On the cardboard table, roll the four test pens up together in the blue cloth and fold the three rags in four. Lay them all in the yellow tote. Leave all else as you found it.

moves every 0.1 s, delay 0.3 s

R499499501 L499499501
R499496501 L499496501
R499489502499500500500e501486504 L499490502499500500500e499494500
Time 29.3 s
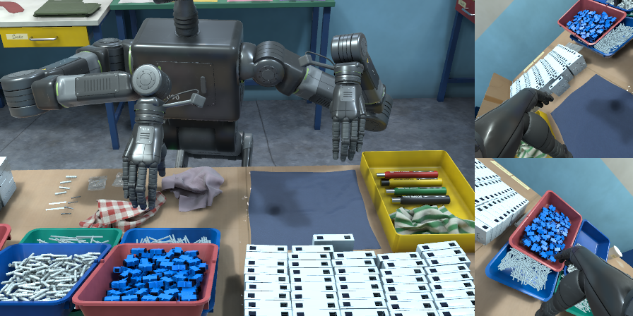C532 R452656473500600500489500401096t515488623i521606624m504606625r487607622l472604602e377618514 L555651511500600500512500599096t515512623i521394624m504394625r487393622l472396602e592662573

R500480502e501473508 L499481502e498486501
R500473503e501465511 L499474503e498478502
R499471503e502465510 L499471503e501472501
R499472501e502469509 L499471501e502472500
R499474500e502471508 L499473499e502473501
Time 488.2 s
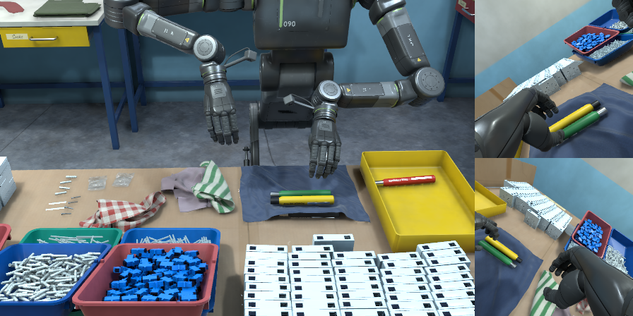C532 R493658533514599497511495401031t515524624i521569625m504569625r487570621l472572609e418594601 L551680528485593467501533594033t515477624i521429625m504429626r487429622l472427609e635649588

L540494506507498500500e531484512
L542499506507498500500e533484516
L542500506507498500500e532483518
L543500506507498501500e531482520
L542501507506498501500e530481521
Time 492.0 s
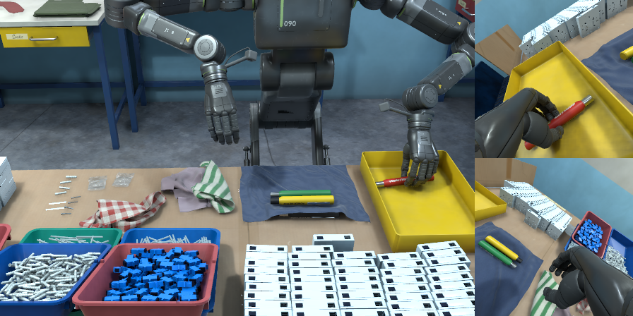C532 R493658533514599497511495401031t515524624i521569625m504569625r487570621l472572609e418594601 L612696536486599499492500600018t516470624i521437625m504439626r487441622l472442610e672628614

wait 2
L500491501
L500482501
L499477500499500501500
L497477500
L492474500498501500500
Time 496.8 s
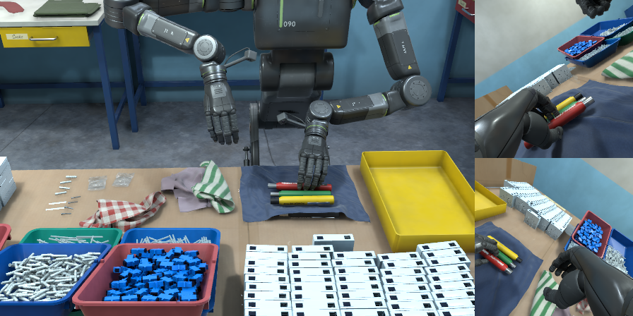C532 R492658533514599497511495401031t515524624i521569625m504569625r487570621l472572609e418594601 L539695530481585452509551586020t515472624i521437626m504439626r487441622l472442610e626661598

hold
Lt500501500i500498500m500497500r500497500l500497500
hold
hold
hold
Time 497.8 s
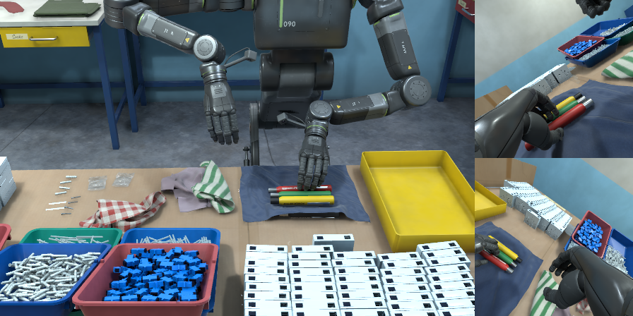C532 R492658533514599497511495401031t515524624i521569625m504569625r487570621l472572609e418594601 L539695530481585452509551586024t515474624i521434626m504435626r487436622l472438610e626661599

R503503494502498500500 L501485503503500500500e504494493
R504504492503498501500 L502481503503500500500i500498500m500497500r500495500l500495500e504492491
R504504491503498501500 L503482502504501499500t500502500i500498500m500497500r500495500l500491500
R505505489504497501500 L506483497507502498500
R506507487505496502500 L510485492509503498500t500501500
R508509484505495503500e513495480 L515487487512504497500
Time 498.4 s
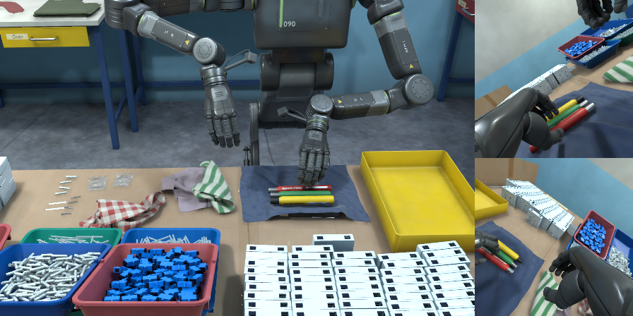C532 R493660531514599500513498401031t515524624i521569625m504569625r487570621l472572609e420593598 L540690531481587455510547588028t515474624i521432626m504432626r487433622l472435610e628658596

R509509482505494503500e516494478 L517489484514505496500
R509509482506494503500 L518488483514506495500
R509509482506494503500 L518488483514506496500
R509510483506495504500 L518489483515506496500
R509510483505495504500 L517489483515506496500
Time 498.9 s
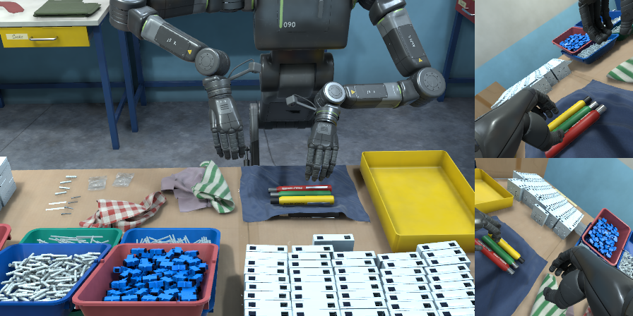C532 R496664523510599510522508403031t515524624i521569625m504569625r487570621l472572609e427592587 L546684526484595474518529594031t515476624i521431626m504430626r487430622l472428610e633648586

R510511482505494504500 L517491483514506495500e502472482
R512512482506494503500 L516494482514506495500e498474483
R516513482506494504500 L514499480513506495500e491479483
R519516482506494505500 L512505478513506494500e485484482
R520517482505494505500 L511508477513506493500
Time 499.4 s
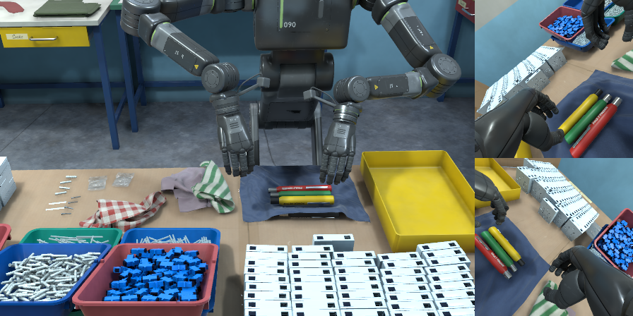C532 R500670514502598522531520407031t515524624i521569625m504569625r487570621l472572609e438593576 L555679517491600500529503596031t515476624i521431626m504430626r487430622l472428610e636635577

R520517482505494504500 L510508477513506493500
R520517482505494505500 L510508477513506493500
R520517482506494505500 L510509477512506493500
R519517483505494505500 L510510478512506493500
R517517485505494504500 L509510481511506494500
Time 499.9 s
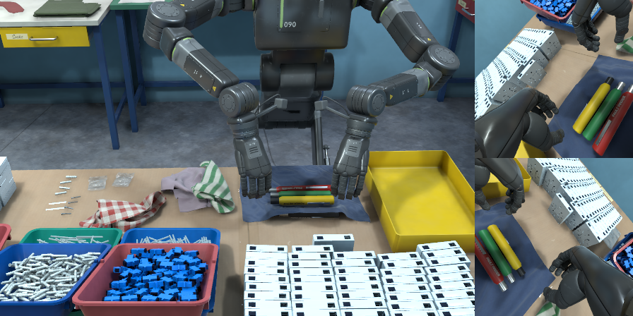C532 R509679504492594532539533414031t515524624i521569625m504569625r487570621l472572609e457599564 L561683506504597524538476589031t515476624i521431626m504430626r487430622l472428610e624627568

R511517491 L507512489507504496500
R504516497 L504514497
R500515501 L503516502
R500514503 L501515503
R500509502 L501509502
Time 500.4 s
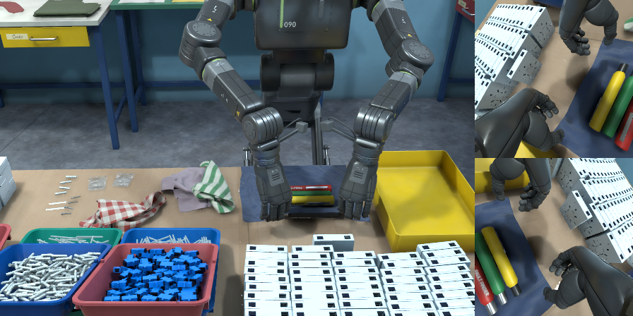C532 R517689497483590539543543421031t515524624i521569625m504569625r487570621l472572609e475609560 L565689497516590540542457580031t515476624i521431626m504430626r487430622l472428610e607623564

hold
hold
L500499501
hold
hold
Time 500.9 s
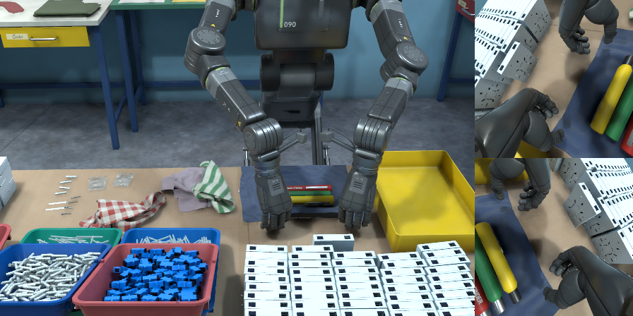C532 R517694497483591539543542420031t515524624i521569625m504569625r487570621l472572609e476611560 L566694497516590539542458580031t515476624i521431626m504430626r487430622l472428610e606625564

R499500503 L500500503
R499502505500499500500 L500502505500499500500
R499503507 L501503506
R499502507 L501502507
R499501508 L500500508499500499500
R499499509e496495499 L500500509
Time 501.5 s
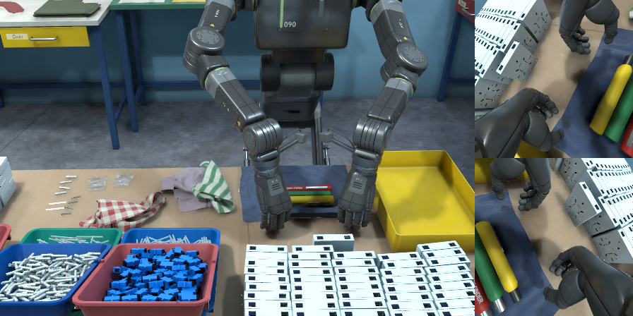C532 R517695498483591539544542421031t515524624i521569625m504569625r487570621l472572609e475612560 L565695498516590539542458580031t515476624i521431626m504430626r487430622l472428610e607626565

R499498509 L500499509
R499498508 L500499509
R500499509 L501499509
R500499509 L501499509
R499499509 L500498509
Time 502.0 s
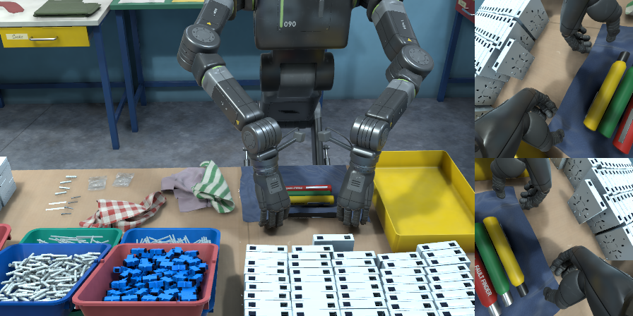C532 R516695502483591539544542421030t515524624i521569625m504569625r487570621l472572609e471609561 L565695502517591539541458581031t515476624i521431626m504430626r487430622l472428610e612628566

R499499508 L500499508
R500499506 L500499506
hold
R500498501
hold
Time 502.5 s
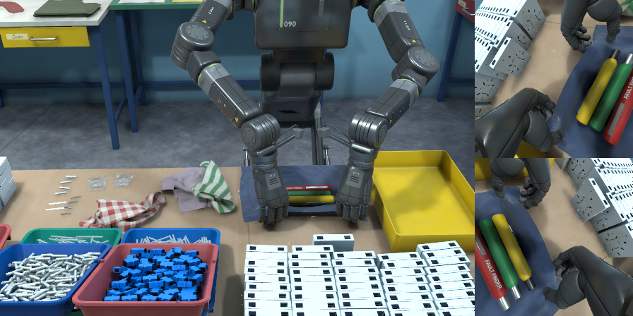C532 R516695506483591539544542421030t515524624i521569625m504569625r487570621l472572609e468608561 L566695505517591539541458581031t515476624i521431626m504430626r487430622l472428610e615629567

hold
R500499501
Rt500503500i500498500m500498500r500498500l500497500 Lt500497500i500503499m500503499r501502500l500502500
R501500501499500500500t500505499r500494500l500494500 L500498500499500501500t501496499i500504499m500502499r501507500l500507500
R501501500497500499500t500502500i500498500m500498500r500498500l500498500 L499499499498500502500t500498500m500502500r500503500l500502500
R501501500497500499500t500501500r500495500l500495500 L500500499497500502500t500499500i500500501m501500500r500504500l500504500
R501501500497500499500t500506499i500497499m500498499 L500500500497500502500t500495499i500502500m500501500
R502501499497501498500t501512497i500494498m500497499r500496500 L499500499497500502500t500497500i500504500m500504500r500503500l500503500
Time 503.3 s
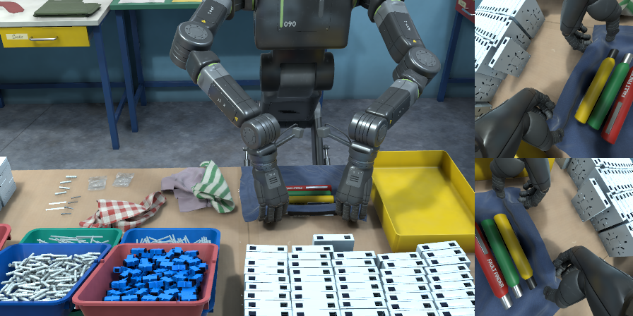C532 R516696506483591537544541420025t515527624i521567625m504567625r487566621l472568609e467608562 L565695505515591538542459581025t515473624i521434625m504432625r488435622l472433610e616629567

R502501499496500498500t501516496i499492498m500496499l501498500 L499500499497500502500t500497501i500506500r500504500l500504500
R501500499496500498500m500497499r500498500 L499500499496500502500i500505500m500504500
R501500500497500498500t501507498i500496500m500497500r500498500l500498500 L500500499496500502500t500497500i500505500m500505500r500505500l500505500e505500500
R501500499497500498500t501504499i500497500m500497500r500497500l500497500 L500500499497500501500t500495500i500504500
R501500499497500498500t500503499i500497499m500497500r500497500l500497500 L499500499497500501500t500495500i500505500m500505500r500505500l500505500
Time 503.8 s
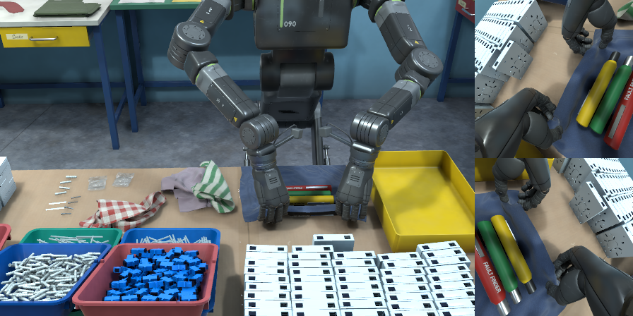C532 R517697505486594532545535418006t516540621i521559623m504563624r487562621l472564609e465609562 L565696504513593533543465583018t515470624i521438626m504436625r488439622l472437610e618631569

R501499499496500498500t500504499i500496499m500497500r500497500l500497500 L499500499496500502500t500496500i500506500m500505500r500506500l500506500
R501499499i500496499 L499500500496500502500t500495500i500506500m500505500r500506499l500506500
R501499500498500499500t500504499r500498500l500498500 L500499500t500495500i500506499m500505500r500506499l500506499
Rt500505499i500495499m500498500r500498500l500498500 Lt500495500i500506499m500505500r500506500l500506499
Lt500495500i500505499m500505500
